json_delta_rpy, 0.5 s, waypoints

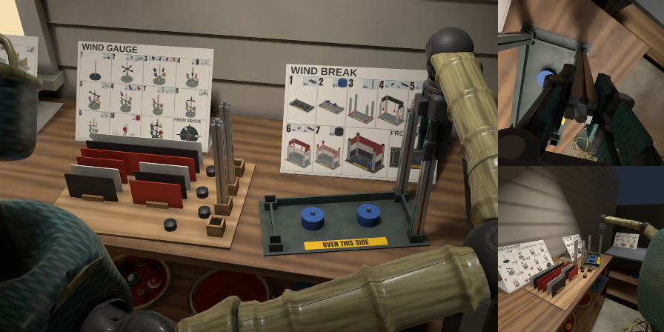R 781 -465 276, 0 0 -100, -86 -50 0, 23. Base. Camera -322 -611 1040, 70 38 -61, 45 -89 -3

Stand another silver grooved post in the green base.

{"arm": {"position": {"x": 0.2, "y": -0.2, "z": -12.6}, "rotation": {"roll": 0.1, "pitch": 0.1, "yaw": 0.0}, "grip": 0.00}, "base": {"forward": 0.1, "left": 0.0, "turn_left": 0.0}}
